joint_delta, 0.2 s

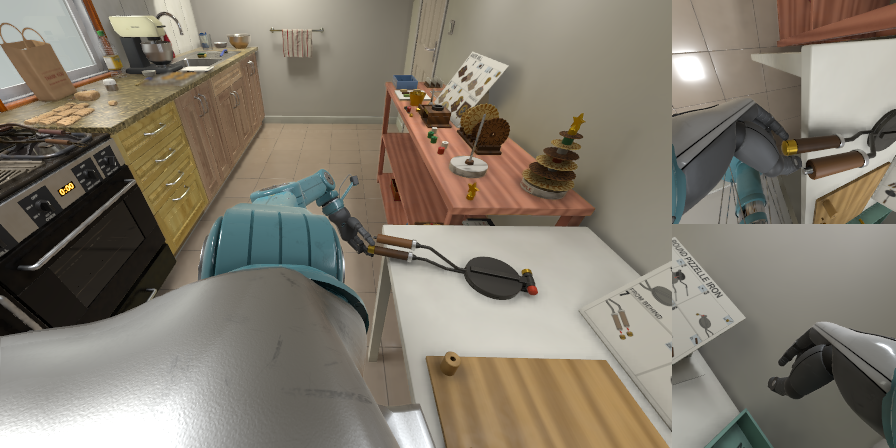R joints 51 24 -8 111 30 -80 8, 624 -240 290, 49 11 -87, 84 19 50, 12, tips 15 28 124, 15 67 126, 6 44 74. L joints -4 63 21 33 111 -96 48, 285 608 23, 48 -87 -10, -7 -15 99, 19, tips 15 -23 124, 16 -71 125, 6 -43 74. Torso joints 276. Base. Head 80 39. Camera 96 85 543, 14 77 -62, 98 -18 0

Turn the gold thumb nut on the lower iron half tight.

R500500500500500500500501t500500501i501500500m500500500 L497499502503499503500500t500499500i500501500m500500500 B500500500 E500500
